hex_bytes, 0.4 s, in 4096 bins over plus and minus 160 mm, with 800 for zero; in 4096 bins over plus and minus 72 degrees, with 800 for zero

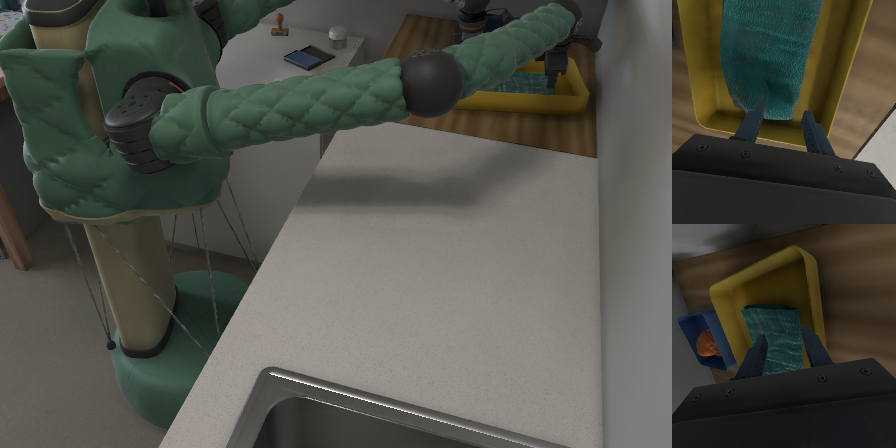R 552 740 1410, 21 88 43, -6 45 -89, 48. L 363 755 1466, 15 98 12, -17 15 -97, 51. Base. Camera 840, 1 66 75, 100 -2 0

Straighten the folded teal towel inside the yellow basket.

86673E8C27C37D87F390C7FB83A8108247DA7C48908007FF7FF
